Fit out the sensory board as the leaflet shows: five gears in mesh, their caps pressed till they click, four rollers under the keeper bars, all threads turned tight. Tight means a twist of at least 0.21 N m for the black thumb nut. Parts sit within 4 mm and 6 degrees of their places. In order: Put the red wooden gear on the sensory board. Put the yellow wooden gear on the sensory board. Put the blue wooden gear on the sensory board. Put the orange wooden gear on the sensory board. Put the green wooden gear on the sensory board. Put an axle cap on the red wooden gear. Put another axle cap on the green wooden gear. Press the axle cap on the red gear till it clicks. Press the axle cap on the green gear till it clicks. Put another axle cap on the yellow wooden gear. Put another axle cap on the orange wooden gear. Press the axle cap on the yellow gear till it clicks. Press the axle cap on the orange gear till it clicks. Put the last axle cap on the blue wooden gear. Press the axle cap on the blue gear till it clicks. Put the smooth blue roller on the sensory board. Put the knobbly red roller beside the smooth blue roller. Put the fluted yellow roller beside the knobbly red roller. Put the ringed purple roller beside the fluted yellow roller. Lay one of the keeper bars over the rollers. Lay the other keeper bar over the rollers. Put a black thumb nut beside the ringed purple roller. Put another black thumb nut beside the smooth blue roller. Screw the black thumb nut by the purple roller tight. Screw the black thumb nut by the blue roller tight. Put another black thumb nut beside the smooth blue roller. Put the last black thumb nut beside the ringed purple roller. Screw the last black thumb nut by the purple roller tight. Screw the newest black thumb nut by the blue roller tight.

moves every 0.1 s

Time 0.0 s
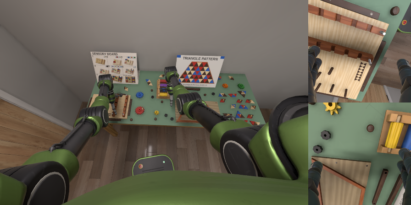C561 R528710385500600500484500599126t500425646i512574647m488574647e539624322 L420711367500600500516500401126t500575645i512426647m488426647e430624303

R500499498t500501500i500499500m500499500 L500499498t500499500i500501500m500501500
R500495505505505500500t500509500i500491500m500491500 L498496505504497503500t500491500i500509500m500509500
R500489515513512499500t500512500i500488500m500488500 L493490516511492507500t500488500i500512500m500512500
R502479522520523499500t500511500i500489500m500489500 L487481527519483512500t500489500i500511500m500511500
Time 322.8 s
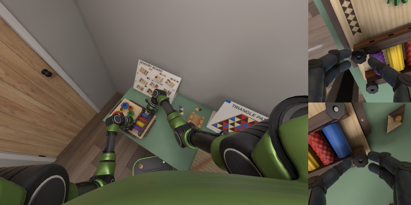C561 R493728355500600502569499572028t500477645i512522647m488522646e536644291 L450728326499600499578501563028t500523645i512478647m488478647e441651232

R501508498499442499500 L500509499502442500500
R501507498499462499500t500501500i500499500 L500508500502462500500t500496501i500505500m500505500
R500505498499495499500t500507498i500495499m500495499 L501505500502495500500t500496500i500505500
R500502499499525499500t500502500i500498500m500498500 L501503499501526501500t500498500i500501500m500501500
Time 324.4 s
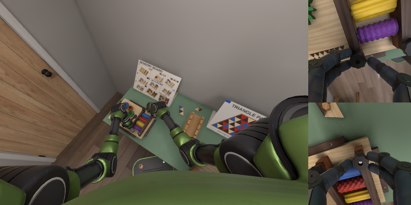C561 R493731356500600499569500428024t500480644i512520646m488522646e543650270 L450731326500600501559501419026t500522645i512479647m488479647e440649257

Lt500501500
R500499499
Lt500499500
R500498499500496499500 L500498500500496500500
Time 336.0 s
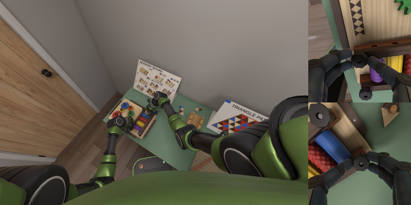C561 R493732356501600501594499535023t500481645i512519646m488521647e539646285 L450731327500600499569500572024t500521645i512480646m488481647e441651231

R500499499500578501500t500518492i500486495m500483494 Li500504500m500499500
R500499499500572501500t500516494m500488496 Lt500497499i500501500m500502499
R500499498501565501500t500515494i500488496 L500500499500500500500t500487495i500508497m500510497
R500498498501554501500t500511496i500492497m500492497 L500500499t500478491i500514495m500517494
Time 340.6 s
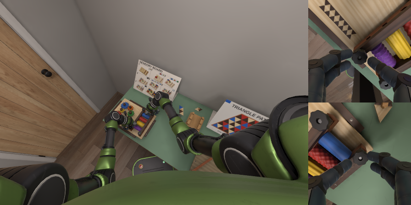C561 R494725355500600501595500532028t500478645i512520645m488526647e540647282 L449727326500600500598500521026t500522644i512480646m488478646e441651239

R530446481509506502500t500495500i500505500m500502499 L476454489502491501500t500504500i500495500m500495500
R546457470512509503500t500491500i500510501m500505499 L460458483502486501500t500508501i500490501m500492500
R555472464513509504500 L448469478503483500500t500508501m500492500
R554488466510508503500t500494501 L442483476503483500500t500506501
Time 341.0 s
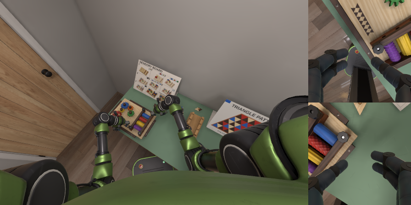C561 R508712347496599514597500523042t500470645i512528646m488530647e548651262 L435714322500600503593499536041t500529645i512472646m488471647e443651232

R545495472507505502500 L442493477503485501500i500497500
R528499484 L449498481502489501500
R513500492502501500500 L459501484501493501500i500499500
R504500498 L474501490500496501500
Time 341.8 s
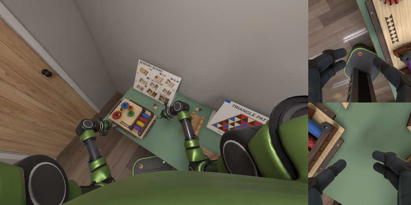C561 R518711341495598519598501520045t500468646i512530646m488531647e551651249 L417713315498600505587499549044t500531646i512470646m488470647e447651229

hold
hold
hold
hold
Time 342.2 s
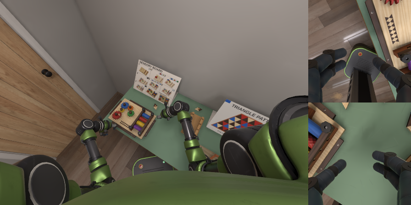C561 R518712341496598519598501520045t500468646i512530646m488531647e551651249 L417713315498600505587499549044t500531646i512470646m488470647e447651229

hold
hold
hold
hold
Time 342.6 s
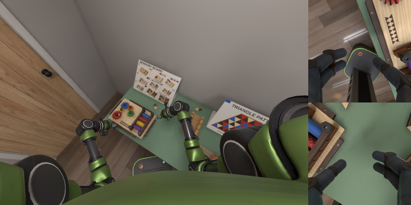C561 R518711341496598519598501520045t500468646i512530646m488531646e551651249 L417713315498600505587499549044t500531646i512470646m488470647e447651229

done
